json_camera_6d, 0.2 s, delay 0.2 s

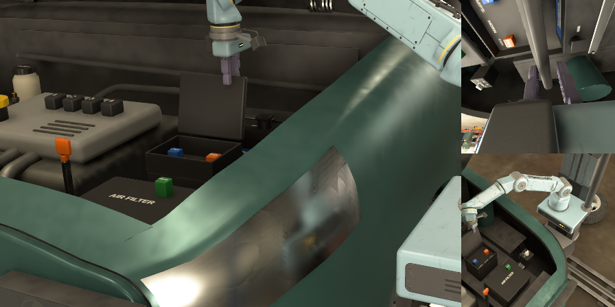R -5 -165 1683, 6 94 33, 49 -31 82, 27. Base. Camera 724, -6 -94 -34
{"arm": {"position": [-0.005, -0.165, 1.683], "rotation": [-0.872, -0.111, 0.477, 0.487, -0.313, 0.816], "gripper": 0.027}, "base": [0.000, 0.000, 0.000]}

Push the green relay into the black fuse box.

{"arm": {"position": [-0.030, -0.181, 1.634], "rotation": [-0.872, -0.112, 0.477, 0.486, -0.315, 0.815], "gripper": 0.039}, "base": [0.000, 0.000, 0.000]}
